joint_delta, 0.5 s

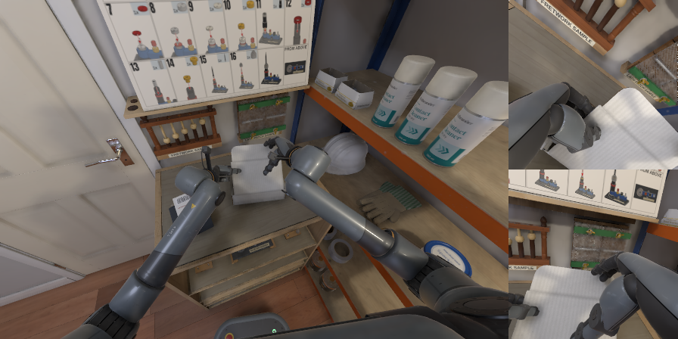R joints 14 40 -32 124 7 -61 77, 586 -114 215, 34 43 -84, 94 -25 25, 96, tips 16 -9 123, 29 103 124, 6 103 125, -13 40 67. L joints 13 15 -31 108 15 -60 115, 601 -2 147, 29 -88 -38, -67 -47 57, 1, tips 17 -42 121, 25 -60 123, 6 -59 124, -14 -43 57. Torso joints 779. Base. Head -7 47. Camera 129 -10 654, 68 -8 -73, -12 -99 0

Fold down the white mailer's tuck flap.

R488411389373123667536501t500500500i500500500m500501500r500500500 L499499499499495501501499t500485494i499512495m500515491r500500500 B500500500
